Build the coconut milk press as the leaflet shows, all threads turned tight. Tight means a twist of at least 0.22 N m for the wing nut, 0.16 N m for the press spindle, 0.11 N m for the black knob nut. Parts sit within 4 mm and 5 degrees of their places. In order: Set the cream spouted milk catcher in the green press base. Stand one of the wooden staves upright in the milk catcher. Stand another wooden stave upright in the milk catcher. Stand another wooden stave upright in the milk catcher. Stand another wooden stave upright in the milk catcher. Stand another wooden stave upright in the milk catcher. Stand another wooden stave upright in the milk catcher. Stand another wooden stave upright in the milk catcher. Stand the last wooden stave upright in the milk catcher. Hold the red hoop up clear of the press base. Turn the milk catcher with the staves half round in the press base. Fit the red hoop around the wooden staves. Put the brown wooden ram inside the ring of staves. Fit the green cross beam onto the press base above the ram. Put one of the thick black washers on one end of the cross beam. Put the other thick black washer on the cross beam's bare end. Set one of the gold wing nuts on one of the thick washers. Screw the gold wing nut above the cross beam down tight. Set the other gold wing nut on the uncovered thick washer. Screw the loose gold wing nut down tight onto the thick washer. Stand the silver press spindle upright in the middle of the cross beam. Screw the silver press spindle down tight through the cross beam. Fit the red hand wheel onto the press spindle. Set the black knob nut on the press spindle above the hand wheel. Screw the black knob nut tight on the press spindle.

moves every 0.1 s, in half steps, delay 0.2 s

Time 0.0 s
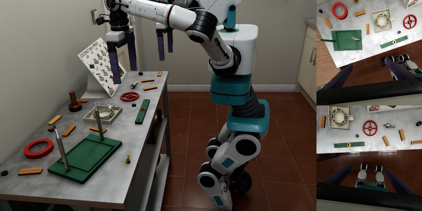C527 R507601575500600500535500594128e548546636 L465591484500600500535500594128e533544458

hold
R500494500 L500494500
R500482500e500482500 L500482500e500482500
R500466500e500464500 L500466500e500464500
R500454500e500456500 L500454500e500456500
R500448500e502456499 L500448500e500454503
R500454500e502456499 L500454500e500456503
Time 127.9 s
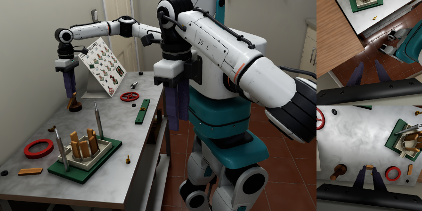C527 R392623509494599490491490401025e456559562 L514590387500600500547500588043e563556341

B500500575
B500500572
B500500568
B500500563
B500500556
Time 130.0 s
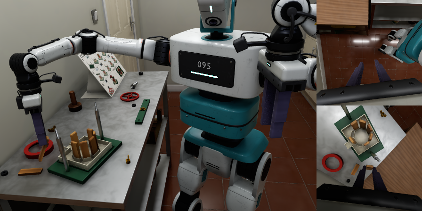C527 R396625432500599488539489409025e427561509 L561590378500600500499500600043e626556360

R523518545517502473500
R528520544521504468500
R530520538522504467500
R531518529521502468500
R526512523517502473500e501510463
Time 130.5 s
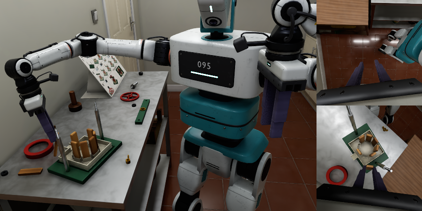C527 R402630444523597502534494406025e426564504 L561590378500600500499500600043e626556360

R521508517514502479500e502506468
R514506512512500486500
R509506508508500491500
R505504506
hold
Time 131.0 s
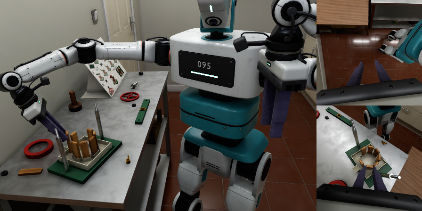C527 R408633449543589515533500406025e426567496 L561590377500600500499500600043e626556360

hold
hold
hold
R500504500
R500510503
R500512503
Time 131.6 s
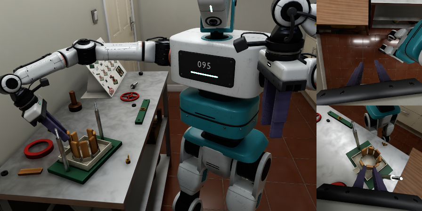C527 R408633449544589516532501405025e426567496 L561590377500600500499500600043e626556360

R500512500
R500512500
R500512500
R500510500
R500510500
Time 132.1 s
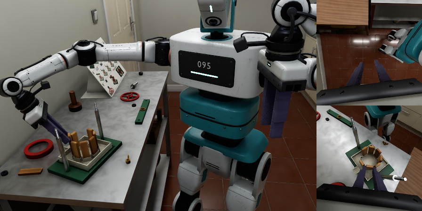C527 R408636449544589516532501405025e426569496 L561590377500600500499500600043e626556360

R500510500
R500512500
R500512500
R500512500
R500510500
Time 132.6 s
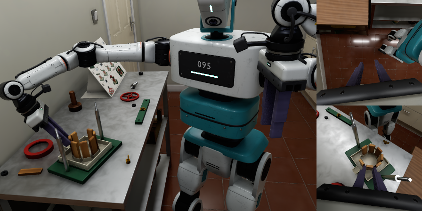C527 R408640450544588516533501405025e426570496 L561590377500600500499500600043e626556360

hold
R500500500
hold
hold
hold
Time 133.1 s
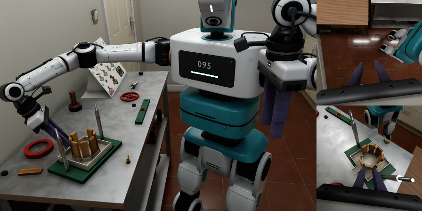C527 R408640450544588516533501405025e426571496 L561590377500600500499500600043e626556360

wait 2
R500500500500500500510
R500500500498502501505
hold
R500500500500500500500
hold
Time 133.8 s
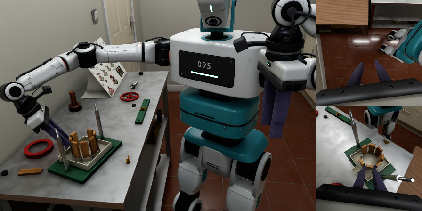C527 R408640450544589515532500405035e426570497 L561590377500600500499500600043e626556360

hold
hold
hold
R497498500
R497494500
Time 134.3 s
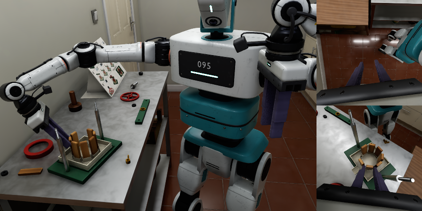C527 R408640450544589515532500405030e426570497 L561590377500600500499500600043e626556360

R496490498500500503500
R489490496499502506500
R481494492499504511500
R470500488499506518500
R462506484497510525506
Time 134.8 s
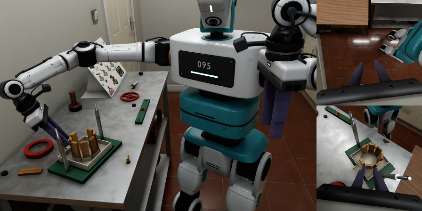C527 R407638449542590514531501405030e426570497 L561590378500600500499500600043e626556360

R451514480495512532500
R443524479494514538511
R437534476492516545500
R436538474491516546503e499494521
R440534476490516542500
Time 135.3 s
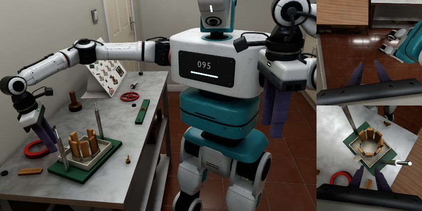C527 R393643444514599508519505402041e426568501 L561590378500600500499500600043e626556360

R450528479490514536500
R459524484492510529500
R468518489495508522500
R478512492495506517500
R488506494497504510500
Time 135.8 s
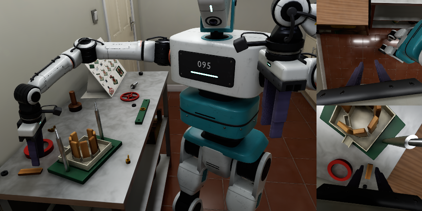C527 R379651438480598500505501400044e426568503 L561590377500600500499500600043e626556360

hold
hold
hold
R498508501
R498516501
R498526501
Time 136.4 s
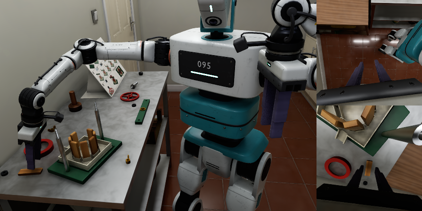C527 R377652437474597499503500400044e426569503 L561590377500600500499500600043e626556360

R498532501
R498532501
R500526500
R500516500
R500510500
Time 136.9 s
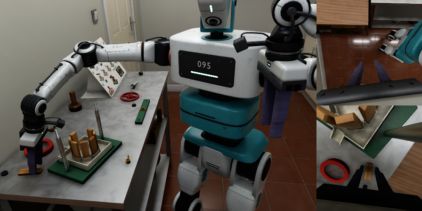C527 R376659438475597499503500400044e426572502 L561590377500600500499500600043e626556360

hold
hold
R500500500500500500471
hold
hold
hold
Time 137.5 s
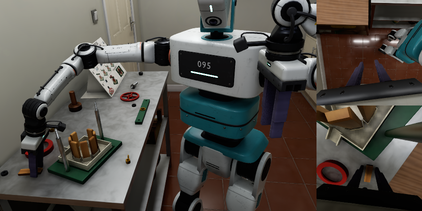C527 R376662437474597499503500400044e426573502 L561590377500600500499500600043e626556360

hold
hold
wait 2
R501494502
R504486502498500501500e501484507
R508474504494504499500e501482520
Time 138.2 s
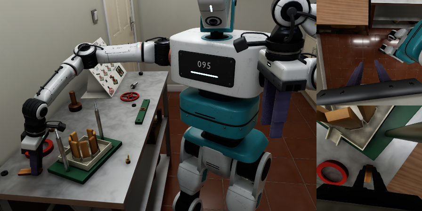C527 R376661438474597499503500400025e426573502 L561590377500600500499500600043e626556360

R515464509489508496500
R521454517481512492500
R524448524474518487500
R524446530468522482500
R523448535463526479500
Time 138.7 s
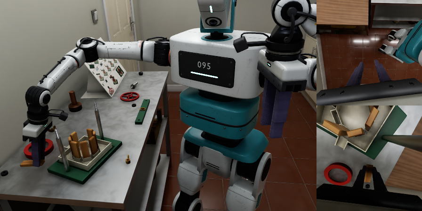C527 R380652440477597490495488401025e426569511 L561590377500600500499500600043e626556360

R518454542458530472500
R513462546454532468500
R506474549456530464500
R496480549458530460500
R491484550461528457500
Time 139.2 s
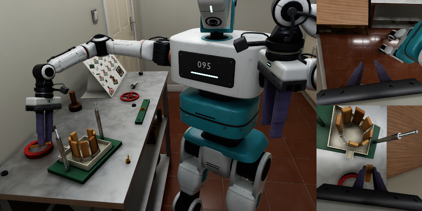C527 R385639453496588453458456421025e435574543 L561590378500600500499500600043e626556360

R491484550463526453500
R493482552464522452500
R491482550467520452500
R493486533478512466500
R498492514489506483500
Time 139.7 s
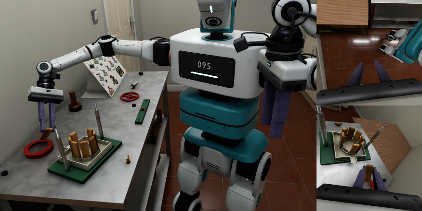C527 R383634468515564424422460451025e439577550 L561590378500600500499500600043e626556360

R501496504494502489500
R499496508494502489500
R499498508494502489500
R500498510495502491500
R499496508495502491500
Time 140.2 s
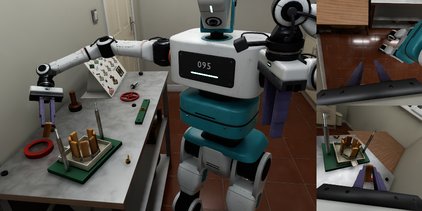C527 R382633471520555419416467457025e438577548 L561590377500600500499500600043e626556360

R497496510494502489500
R498496507494502489500
R499496508495502491500
R500496510495502491500
R503496510493504488500
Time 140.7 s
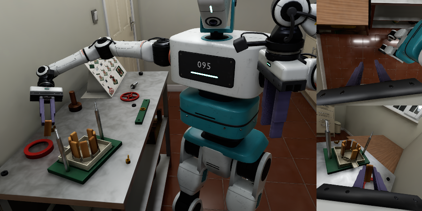C527 R382631474523549416412473460025e437578546 L561590377500600500499500600043e626556360

R506498511493504485500
R506496511492502483500
R506494511492502483500
R506496511492504483500
R512498508490504485500
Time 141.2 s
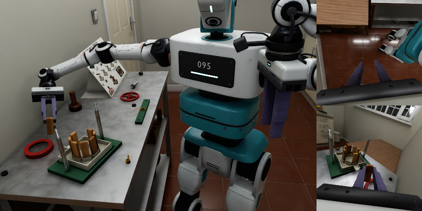C527 R383630476527540412408483464025e437584545 L561590377500600500499500600043e626556360

R522498503493502485500
R529498498493500485500
R530496496493500485500
R532500495494502489500
R531502491498502494500
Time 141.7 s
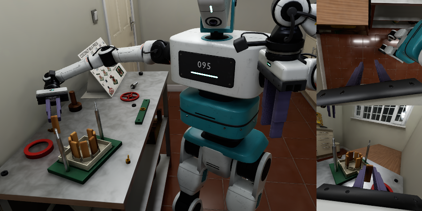C527 R389630477530529409406495467025e440589548 L561590377500600500499500600043e626556360

R533502487499500496500
R533500487498500497500
R533502487498500497500e523518523
R546506481499500496500e535534528
R565506469e553556534
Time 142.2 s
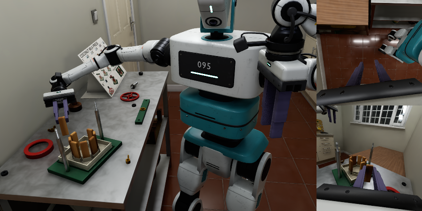C527 R397630474531526409405498468025e444589554 L561590377500600500499500600043e626556360

R571506467e561566531
R562504471e552562517
R545504477499500498500e537544509
R530502484e522522505
R518502491e511508504
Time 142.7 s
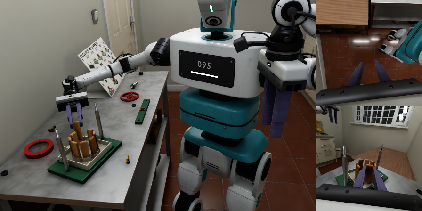C527 R414632466531525408405500468025e460605562 L561590378500600500499500600043e626556360

R508502497e504502502
R503500500
hold
hold
R500504500
R500508500
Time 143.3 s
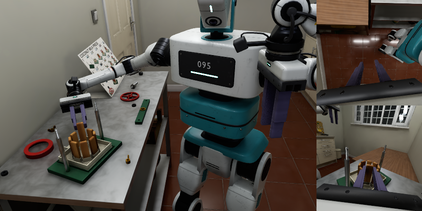C527 R417632465531525408405500468025e461606563 L561590377500600500499500600043e626556360

R500510500
R500512500
R500512500
R500510500
R500510500
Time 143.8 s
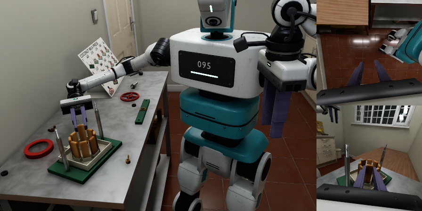C527 R417635465531525408405500468025e461607562 L561590377500600500499500600043e626556360

R500512500
R500512500
R500512500
R500510500e501510494
R500510500e502514493
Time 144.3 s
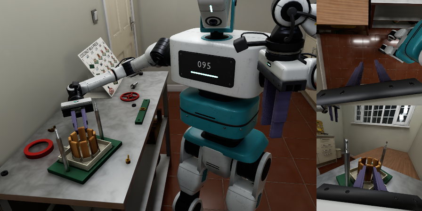C527 R417638465531525408405500468025e461609562 L561590377500600500499500600043e626556360

R500512500e502514493
R500510500e501512494
R500508500503500500500e500506497
R500500500502500499500e498496501
hold
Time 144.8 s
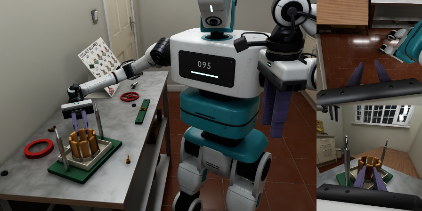C527 R417640465531525408405500468025e462612560 L561590378500600500499500600043e626556360

hold
R500500500501500502500
hold
hold
hold
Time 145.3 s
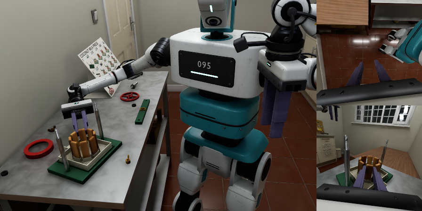C527 R417640464531525408405500468025e462611561 L561590377500600500499500600043e626556360

hold
R500500500500500500510
R500502500500500500505
hold
hold
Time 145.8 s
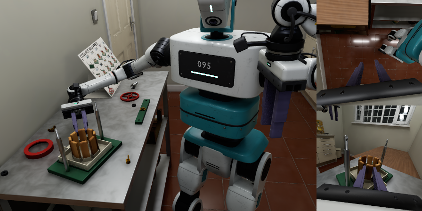C527 R417640464531525408405500468025e462611560 L561590377500600500499500600043e626556360

hold
hold
R501498502
R498492504
R497486505
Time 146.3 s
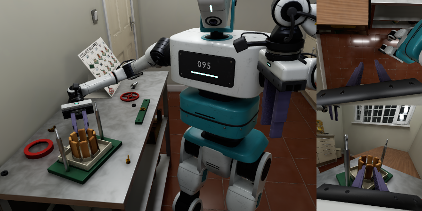C527 R417640465531525408405500468030e462611560 L561590377500600500499500600043e626556360

R496474508
R493464508502502499500
R479460506502506496500
R464462503502510493500
R448470496506516488500e478476497
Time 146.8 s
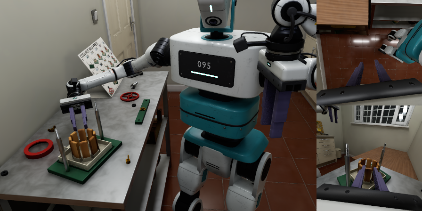C527 R414632467529526408405501470030e462609562 L561590378500600500499500600043e626556360

R438482483509520483519e470474491
R430500466514522476500e460482476
R430514454519524472540e451478467
R440524451523520471540e451474465
R453528453526516474540e450470460
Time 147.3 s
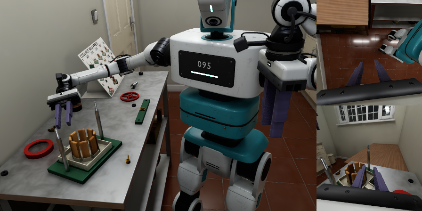C527 R397629460518532407403522489030e452602557 L561590378500600500499500600043e626556360

R459526456527514476540e458474460
R470524460528512478540e464494455
R477522462529510479522e468512447
R480518465535510480519e467516437
R478516469542512479500e464510426
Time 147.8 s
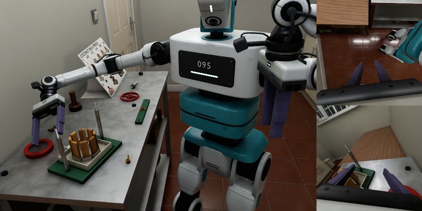C527 R388636449517549414410543507111e442598547 L561590377500600500499500600043e626556360

R475514479548514480500
R473508496550518483500
R470500516550524489500
R465494536551530493500
R460488550552534497500
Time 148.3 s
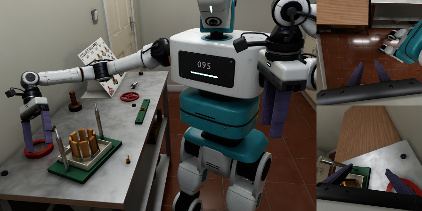C527 R381639445517580443424548544128e431597525 L561590377500600500499500600043e626556360

R457482562551538500500
R458482566547538501500
R461488567541538503500
R467498562537534504500
R476514553529528505500
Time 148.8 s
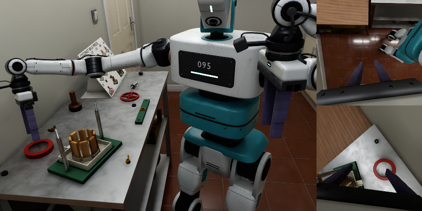C527 R370636462504598481448519583128e427588515 L561590377500600500499500600043e626556360

R481530541522522503500
R486542527515514503500
R491546515510508503500
R497546505
R498542501
